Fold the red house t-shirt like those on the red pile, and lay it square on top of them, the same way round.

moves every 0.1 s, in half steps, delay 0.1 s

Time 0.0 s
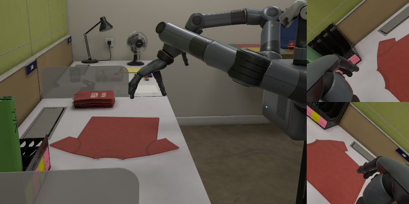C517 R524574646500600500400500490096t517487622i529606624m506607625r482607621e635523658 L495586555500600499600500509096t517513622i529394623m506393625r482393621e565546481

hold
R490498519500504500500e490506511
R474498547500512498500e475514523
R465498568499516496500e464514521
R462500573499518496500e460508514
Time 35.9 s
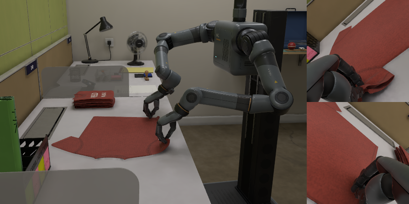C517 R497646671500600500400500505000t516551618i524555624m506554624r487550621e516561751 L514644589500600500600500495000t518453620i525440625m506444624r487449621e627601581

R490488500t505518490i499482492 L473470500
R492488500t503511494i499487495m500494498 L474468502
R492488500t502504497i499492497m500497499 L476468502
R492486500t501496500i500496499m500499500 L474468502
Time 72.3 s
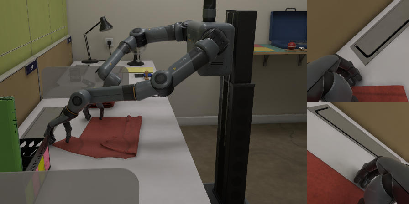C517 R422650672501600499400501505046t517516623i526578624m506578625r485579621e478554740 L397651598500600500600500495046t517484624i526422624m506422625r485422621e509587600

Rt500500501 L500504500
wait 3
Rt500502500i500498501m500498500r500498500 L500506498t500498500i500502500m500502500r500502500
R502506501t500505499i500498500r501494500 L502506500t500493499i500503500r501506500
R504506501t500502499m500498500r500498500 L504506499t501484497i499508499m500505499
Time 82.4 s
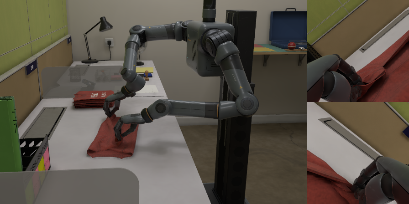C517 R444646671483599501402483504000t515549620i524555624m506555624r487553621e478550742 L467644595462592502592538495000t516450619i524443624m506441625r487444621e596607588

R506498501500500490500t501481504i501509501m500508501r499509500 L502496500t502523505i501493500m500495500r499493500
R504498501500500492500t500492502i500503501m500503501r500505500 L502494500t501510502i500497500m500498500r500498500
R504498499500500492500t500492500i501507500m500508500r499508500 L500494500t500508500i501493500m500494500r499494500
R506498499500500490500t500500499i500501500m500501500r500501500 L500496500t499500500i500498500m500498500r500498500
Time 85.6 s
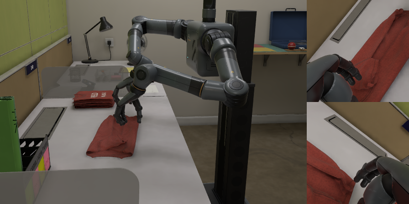C517 R462629675500600500400500505050t516514624i527580625m506580625r484580621e481538752 L477624589516599494593483468049t516486624i527420625m506420625r484420621e577586561

R506502501500488500500 L487500522502510500500
R514504505500474500500i500499500m500499500r500499500 L473500543502520501500i500501500m500501500r500501500
R514506509500470500500 L469500551500524502500
R516508508500470500500t500501500 L469500551500524502500
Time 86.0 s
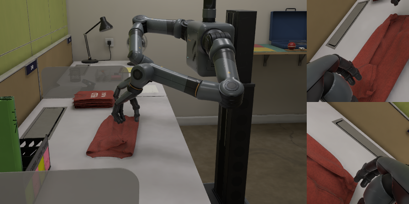C517 R464629675500600500400500492050t516514624i527580625m506580625r484580621e481537754 L473624595515599494589484458049t516486624i527420625m506420625r484420621e572587561

R515506505500470500500 L469498551503522503500t500499500
R515504505500470500500 L468500549503522503500
R516504506500470498500 L468500549503522503500
R516506506500470498500m500499500 L469500551503522503500
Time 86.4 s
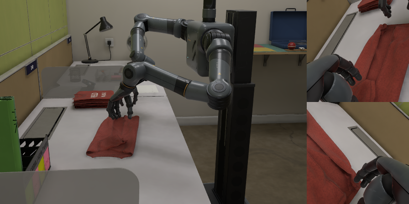C517 R467630676500600500405500470048t516514624i526579625m506579625r485579621e483535759 L466624606512599492581485443048t516486624i526421625m506421625r485421621e562589562

R516506506500470500500 L471500550503522503500m500501500
R516506506500470500500i500499500r500499500 L470498548503522503500r500501500
R516506506500470500500t500501500 L469498551503522503500t500499500i500501500
R515504505500468500500 L469500551502522501500
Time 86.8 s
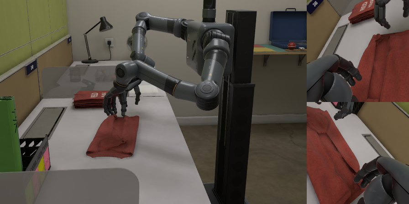C517 R471632678500600500414500449048t516515624i526579625m506578625r485579621e486533764 L459624617509599492570488430048t517485624i526421625m506422625r485421621e551590565

R515506505500470500500 L468500549500522502500
R516506506500470500500i500499500m500499500r500499500 L470500548501524504500r500501500
R516506506500470498500t500501500 L471498550503524503500t500499500i500501500m500501500
R514504505500472498500 L471500550503522503500
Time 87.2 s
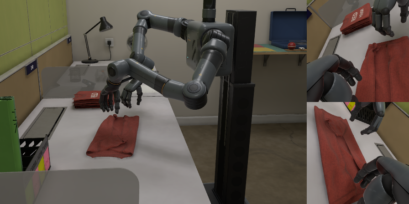C517 R474633679500600500429500430046t517515624i526578625m506578625r485578621e488531767 L452624628506599492557490418047t517485624i526422625m506422625r485422621e540591570

R509506502500480500500 L480506554502522501500t500495500i500503500m500502500
R502508501500486500500m500499500r500499500 L491514558504522501500t500499500i500501500m500501500r500501499
R500510500500490500500t500501500i500499500 L495516559505524503500
R500510500500490500500r500499500 L496516561505524503500t500501500r500501500
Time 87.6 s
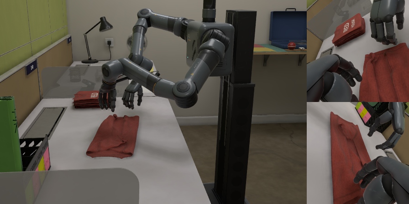C517 R475635680500600500440500420045t517516624i526578625m506577625r485577621e488528767 L449626640504600493542492410042t517482624i526424625m506423625r485423621e531591576

R502510500500490500500t500501500 L496516561504522501500
R500508500500490500500i500499500m500499500r500499500 L496516561504522501500t500499500i500501500m500501500r500501500
R500508500500490500500t500501500 L495516559504524501500
R500510500500490498500r500499500 L495516559504524501500r500501500
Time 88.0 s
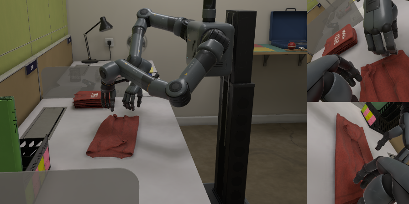C517 R475637680500600500446500416043t517517624i526576625m506576625r485577621e488528765 L448630654502600496525496403043t517483624i526424625m506424625r485424621e525593583

R500510500500492500500t500501500i500499500 L495516559504522501500
R500508500500492500500m500499500r500499500 L496516561504522501500t500499500r500501500
R500508500500490500500t500501500 L496516561504524501500i500501500m500501500
R500510500500490500500 L495518559502522501500
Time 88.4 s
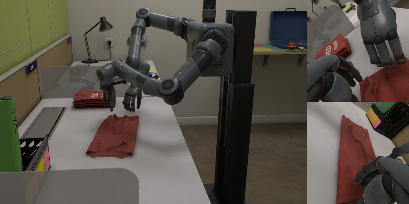C517 R475639680500600500452500412042t517517624i526576625m506575625r485576621e487528763 L447634667501600499507499400041t517482624i526424625m506424625r485424621e518593592

R500514500 L497524546502512501500
R500514500 L500530533502504501500
R502516500 L503534528
R502516500 L502532524
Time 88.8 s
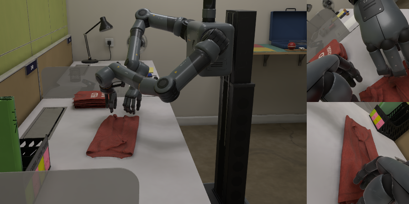C517 R475642680500600500455500411041t517518624i526575625m506575625r485575621e486529762 L446640676501600500499500400040t517482624i526425625m506425625r485425621e514593600

R500514500 L502526516
R500514500 L501518506
R500514498 L500516500
R500512498 L500516498
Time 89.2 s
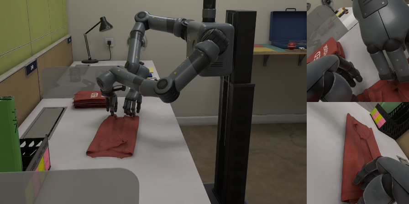C517 R475645680500600500455500411041t517518624i526575625m506575625r485575621e485532762 L446645679500600500499500400040t517482624i526425625m506425625r485425621e514594603

R500512500 L500516500
R500512502 L500514500
R502514501 L500514500
R502512500 L500514500
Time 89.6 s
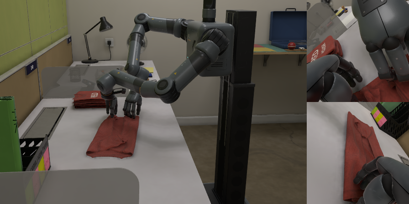C517 R475648680500600500455500411041t517518624i526575625m506575625r485575621e485535762 L446648679500600500499500400040t517482624i526425625m506425625r485425621e515595604

R500506500 L500510500
hold
hold
hold
Rm500501500 Lt500500499
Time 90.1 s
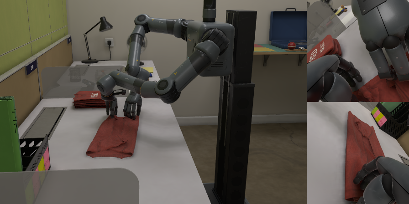C517 R475649679500600500455500411041t517518624i526575625m506575625r485575621e485537762 L446649679500600500499500400040t517481624i526425625m506425625r485425621e515596604

R500504500498500500500i500499500 L500504500498500500500
R500506500494500501500 L500506500496500501500
R500506502491500504500m500501500 L500508500494500499500
R503506503489500505500 L500508500494500499500
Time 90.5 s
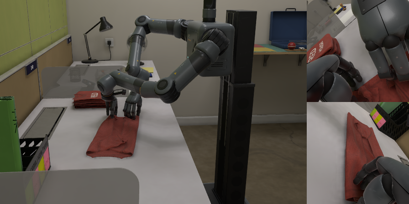C517 R475649679499600497455497411040t517518624i526574625m506574624r485575621e485538764 L446650679500600498499498400040t517481623i526425625m506425625r485425621e515595605

R501504504493500504500i500501500 L500508500496500499500t500501501
Rm500501500
hold
hold
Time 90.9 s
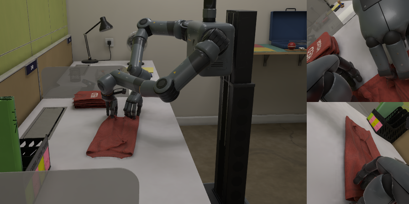C517 R476649679496600493455492411040t517519624i526575625m506575624r485575621e488542769 L446650679500600495499495400040t517482623i526425625m506425625r485425621e514595606

hold
R498506500t500502500i500499500r500496500 Lt500498500i500501500m500501500r500505500
R498506499t501509499i500495499m500498500r501494500e504514507 L499508496t501491499i500505499m500503499r501506500
Rt502520496i499489498m500495499e505518513 L501508494t500496500i500504500m500504500r500503500
R498506499t502525494i499487497m500493499 L501506494t501490498i500506499m500503499r500503500
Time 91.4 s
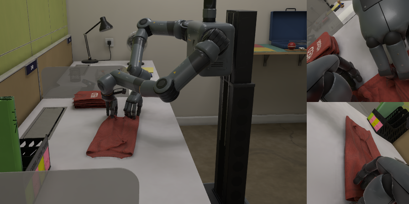C517 R476649679496600493456492411039t516519624i526574625m506575624r485572621e488543769 L446650679500600494499494400038t517480623i526426625m506426624r485428621e514595606

R497504497t503528490i499483496m500490498r500497500 L499506496t500499500i500500501m500501500r500501500
Rt502522491i499485496m500490498r500495500 L499508496t500497500i500503500m500504500r500503500
R498502499t501514495i499489497m500492498r500495500
Rt501508497m500494499r500495500 L501506496t500498501i500505500r500504500
